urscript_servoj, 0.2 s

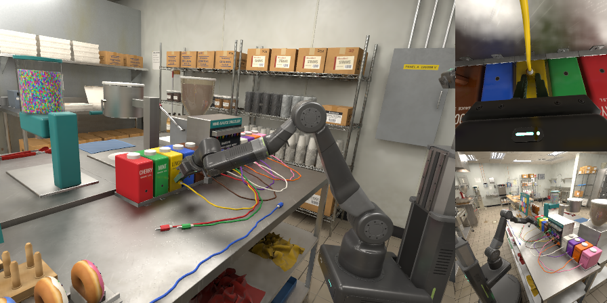R joints 1 43 72 -44 31 61, 778 -141 69, 61 -37 -70, 51 86 0, 16. Torso joints 340. Base. Camera 507 892 471, 7 -97 -25, -99 -9 7
servoj([0.0211, 0.7588, 1.2552, -0.7601, 0.5379, 1.0637])
rq_move(217)
set_torso([0.340])
set_base([0.000, 0.000, 0.0000])

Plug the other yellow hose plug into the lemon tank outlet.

servoj([0.0240, 0.7648, 1.2455, -0.7530, 0.5397, 1.0534])
rq_move(192)
set_base([0.000, 0.000, -0.0002])
